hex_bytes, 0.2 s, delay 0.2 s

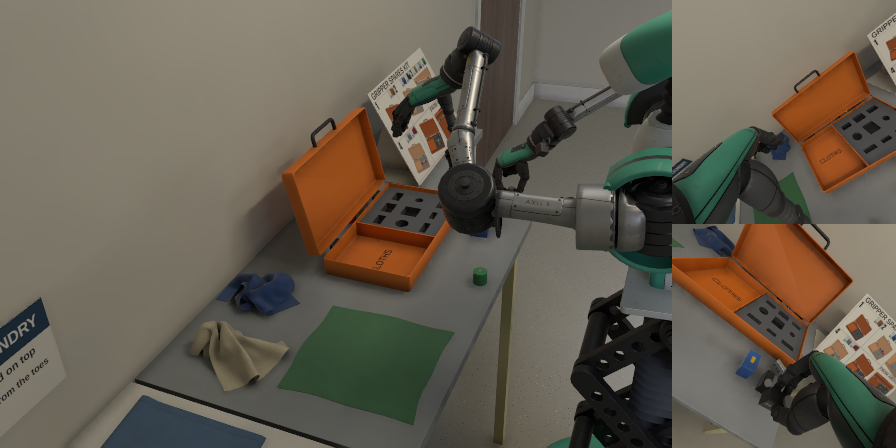R 377 936 1682, 0 100 1, -91 -1 42, 15, tips 15 28 124, 24 57 126, 6 59 125, -10 43 56, -22 42 51. L 149 653 1446, 0 100 1, 91 1 -42, 96, tips 15 12 123, 21 -106 124, 4 -106 125, -13 -107 122, -28 -104 102. Base. Camera 1838, -3 51 86, 100 6 0

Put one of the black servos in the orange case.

8069D98017EF7F7827FE5800800800800800800800800800800800800800800800800800800800800800000800800800800800800800800800800800800800800800800800800
